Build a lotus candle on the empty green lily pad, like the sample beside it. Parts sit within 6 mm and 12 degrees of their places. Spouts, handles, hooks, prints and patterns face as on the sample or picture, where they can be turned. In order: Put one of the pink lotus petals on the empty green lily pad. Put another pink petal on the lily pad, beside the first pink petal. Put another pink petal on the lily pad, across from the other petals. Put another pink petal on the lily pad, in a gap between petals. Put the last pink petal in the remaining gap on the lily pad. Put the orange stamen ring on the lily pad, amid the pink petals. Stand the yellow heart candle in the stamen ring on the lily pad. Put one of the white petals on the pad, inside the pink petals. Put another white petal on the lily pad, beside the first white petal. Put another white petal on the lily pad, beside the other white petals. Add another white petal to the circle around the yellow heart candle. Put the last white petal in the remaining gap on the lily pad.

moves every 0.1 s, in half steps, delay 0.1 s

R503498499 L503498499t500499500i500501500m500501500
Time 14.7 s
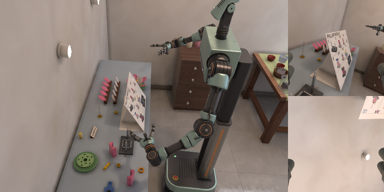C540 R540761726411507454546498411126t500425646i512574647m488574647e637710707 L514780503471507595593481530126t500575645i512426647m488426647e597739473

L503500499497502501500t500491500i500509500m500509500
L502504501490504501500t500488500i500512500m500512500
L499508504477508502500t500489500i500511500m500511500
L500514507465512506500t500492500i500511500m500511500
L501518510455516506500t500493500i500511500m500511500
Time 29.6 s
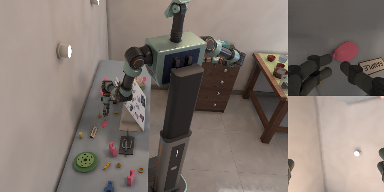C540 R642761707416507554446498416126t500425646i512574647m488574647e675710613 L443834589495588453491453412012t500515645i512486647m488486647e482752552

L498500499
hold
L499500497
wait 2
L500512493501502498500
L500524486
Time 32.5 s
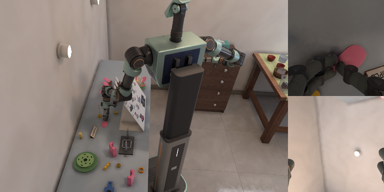C540 R642761708416507554446498416126t500425646i512574647m488574647e675710613 L442843585495589454490454412000t500508645i512495646m488493647e481752552

L499492497
L499488497
L499484497
L499482497
L499480497
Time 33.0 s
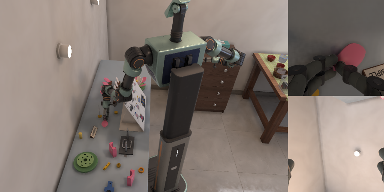C540 R642761708416507554446498416126t500425646i512574647m488574647e675710613 L443841585495589454490454412000t500507645i512495646m488494646e481752551

L499478497
L498476499
L499474497
L499474497498500499500
L498476496
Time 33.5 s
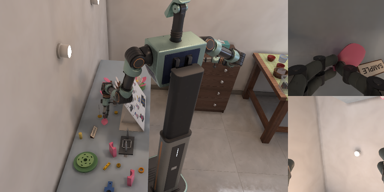C540 R642761708416507554446498416126t500425646i512574647m488574647e675710613 L443835585495589454490454412000t500507645i512495646m488494646e482753548

L497482498
L499490497
hold
hold
hold
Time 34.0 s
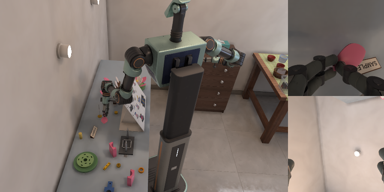C540 R642761708416507554446498416126t500425646i512574647m488574647e675710613 L442831585495588453490453412000t500507645i512495646m488494646e482753546

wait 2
R498498499
R496498502499502502500
R493496507498506503500
R488496514498510503500
R487498520497514505500
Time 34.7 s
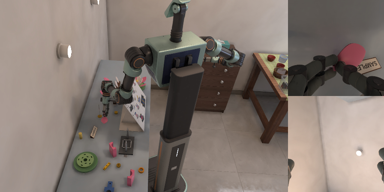C540 R641761709418506556443496418126t500425646i512574647m488574647e674711613 L443831585495588453490453412000t500507645i512495646m488494646e482753547

R484498525496516507500
R481498528493518507500 Li500503499m500508496
R481498533491522511500
R479500532488522511500
R476502532485524512500 Li500505498m500506498
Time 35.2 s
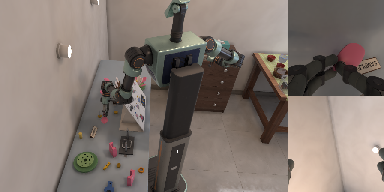C540 R638761717426504568432488427126t500425646i512574647m488574647e673713613 L443831585495588453490453412000t500507645i512494646m488494646e482753547

R474504533482526512500
R471508529480526516500
R467510524477526516500
R464514519472526517500
R461518513467524517500
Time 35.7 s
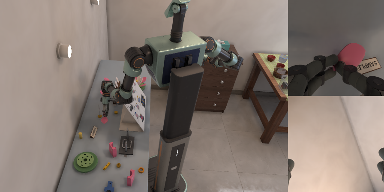C540 R631764726443509582421467448126t500425646i512574647m488574647e672717611 L442831585495588453490453412000t500507645i512495646m488493647e482753547

R455522504465522518500
R451524494462518518500
R443526484460516517500
R438526474459512516500
R431524462456508516500 Lm500508497
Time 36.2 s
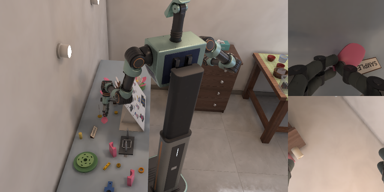C540 R619771728457529585421442480126t500425646i512574647m488574647e669721610 L442831585495588453490453412000t500507645i512495646m488493647e482753547

R431520452454506515500
R426516442455502514500
R426512435456498512500
R426506427457494510500
R429502422460490507500
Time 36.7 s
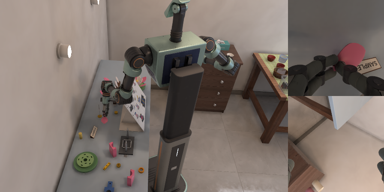C540 R597778713453557567431429513126t500425646i512574647m488574647e666725608 L442831585495588453490453412000t500507645i512495646m488494647e482753546

R433498420462488506500
R439494422465488506500
R447490424468486505500
R453486426471486505500
R459484430475486502500
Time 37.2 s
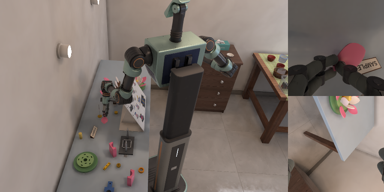C540 R580777692444572540433432529126t500425646i512574647m488574647e664729607 L442831585495588453490453412000t500507645i512495646m488494647e482753546

R467486438477488502500
R474486445480488501500
R480488454486490500500
R485488464490492501500
R492492476493494500500
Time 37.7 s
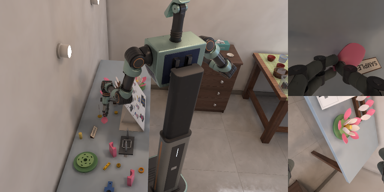C540 R572774677440577522430437533126t500425646i512574647m488574647e662730607 L442831585495588453490453412000t500507645i512495646m488494647e482753547

R497494486496496499500
hold
hold
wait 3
R499496497 Li500503499m500508496
hold
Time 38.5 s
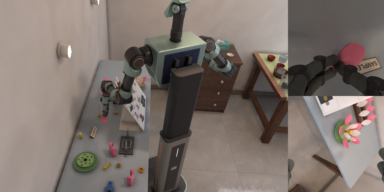C540 R572774675440578518429438534126t500425646i512574647m488574647e662730607 L442831585495588453490453412000t500507645i512495646m488494647e482753547

hold
R493498488493502503500t500501500i500499500m500499500 L506490502507502497500i500505498m500506498
R484498477486504507500t500510500i500490500m500490500 L513478506516506494500
R471496460472508513500t500512500i500488500m500488500 L520456513529510488500
R460494445460512517500t500511500i500489500m500489500 L525434524539516485500
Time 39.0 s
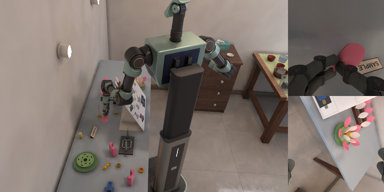C540 R570773673439577516431438537126t500426646i512573647m488573647e661732606 L443830585496590456488456411000t500507645i512495646m488494647e483753543

R451494437451514520500t500508499i500490499m500490499 L526412534543520482500
R448496433445514522500t500506500i500489500m500489500 L525398542544520481500
R449496436444512523500t500506500i500489500m500489500 L520394542538518482500
R448494437443510525500t500506500i500488500m500488500 L518388538533518483500
R451494439443510525500t500507500i500489500m500489500 L516384534528516483500
